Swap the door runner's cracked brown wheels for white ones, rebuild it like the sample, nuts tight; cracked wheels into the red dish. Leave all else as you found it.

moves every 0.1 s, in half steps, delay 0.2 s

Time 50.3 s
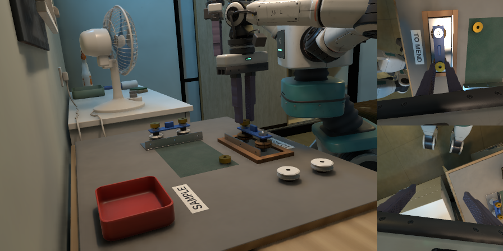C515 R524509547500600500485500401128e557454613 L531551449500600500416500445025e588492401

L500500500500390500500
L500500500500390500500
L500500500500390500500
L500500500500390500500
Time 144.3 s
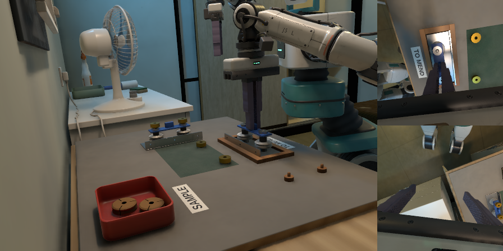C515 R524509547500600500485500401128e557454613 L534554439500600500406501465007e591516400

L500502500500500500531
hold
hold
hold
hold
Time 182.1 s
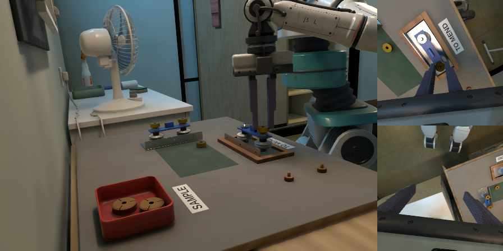C515 R524484547500600500485500401128e557429613 L538551429500600500600500494025e605507405

L500500500500592500500e504488495
L500500500500600500500
L500500500500600500500
L500500500500600500500
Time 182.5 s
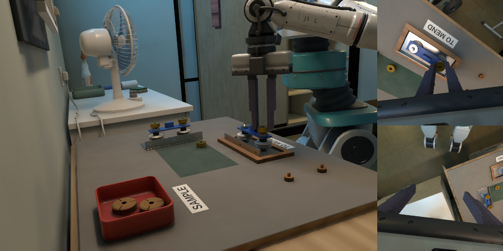C515 R524484547500600500485500401128e557430613 L538551429500600500584500445025e606506404

L500500500500600500500e502488497
L500500500500600500500
L500500500500600500500
L500500500500602500500
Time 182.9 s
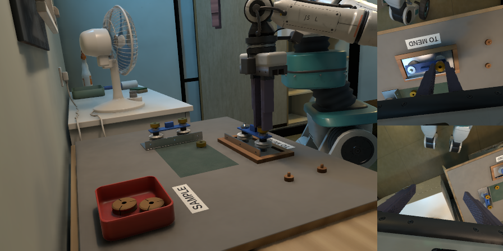C515 R524484547500600500485500401128e557429613 L538551429500600500523500403025e606504404

L500500500500602500500e502490497
L500500500500600500500
L500500500500600500500
L500500500500600500500
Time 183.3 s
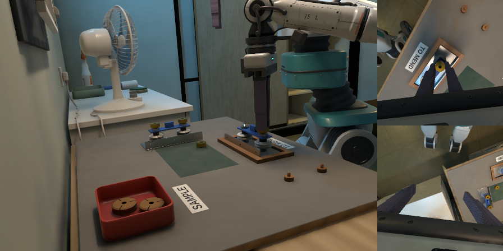C515 R524484547500600500485500401128e557430613 L538551429500600500449500414025e606502403

L500500500500600500500e501490498
L500500500500602500500
L500500500500602500500
L500500500500600500500
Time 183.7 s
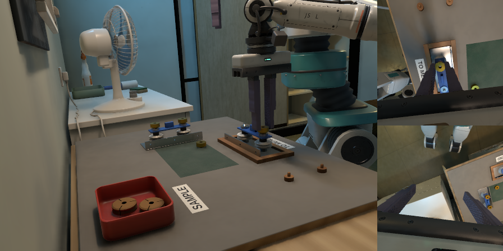C515 R524484547500600500485500401128e557429613 L538551429500600500404500474025e607501403

L500500500500600500500
L500500500500600500500e499506502
L500500500500600500500
L500500500500602500500
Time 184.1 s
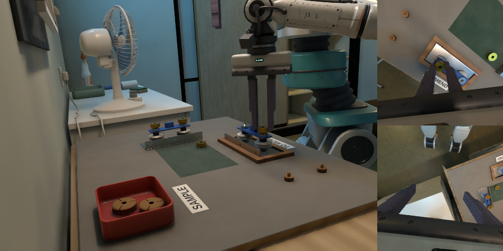C515 R524484547500600500485500401128e557429613 L538551429500600500412500548025e607500403

L500500500500580500500
L500500500500540500500
L500500500500514500500
hold
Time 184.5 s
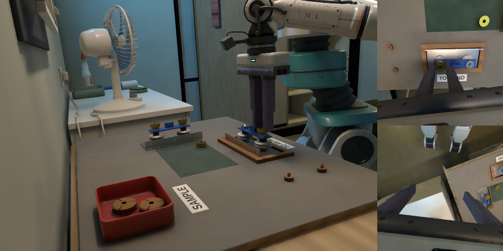C515 R524484547500600500485500401128e557429613 L538551429500600500456500590027e607500403

hold
L500500503500502500510
L502500501500502500506
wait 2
L500500500
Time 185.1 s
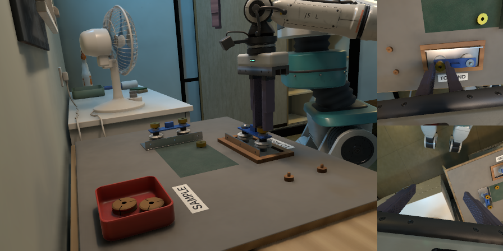C515 R524484547500600500485500401128e557429613 L538551429500600500458500591026e607501403

hold
L496492502500496500500
L492480504500490500500
L479478509500470500500
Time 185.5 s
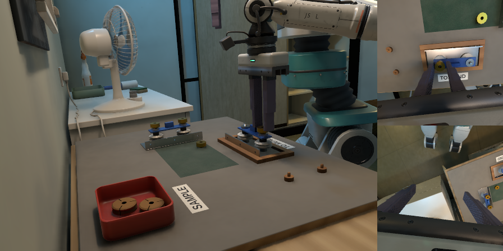C515 R524484547500600500485500401128e557429613 L538551429500600500458500591032e607501403

L459488519500438500500
L444498529500414500500
L436502533500402500500
L432502535500396500500
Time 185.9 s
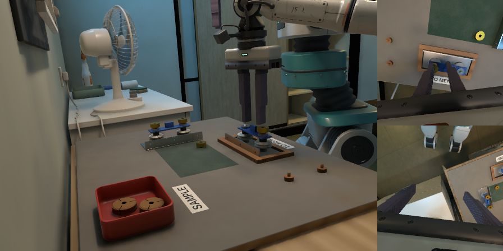C515 R524484547500600500485500401128e557429613 L532548432500600500430500572032e600497401

L432500535502394501500
L432500535500394503500
L432500535500394503500
L434506533502396501500
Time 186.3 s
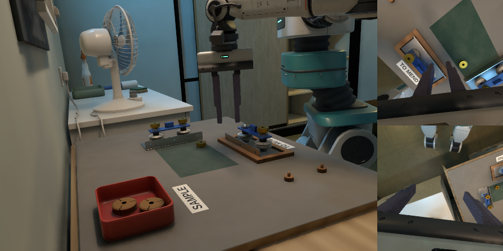C515 R524484547500600500485500401128e557429613 L517548440501600500400501501032e583484400

L436516533502402501500
L452526525500424500500
L473536513502456501500
L489534505502482501500e487492508
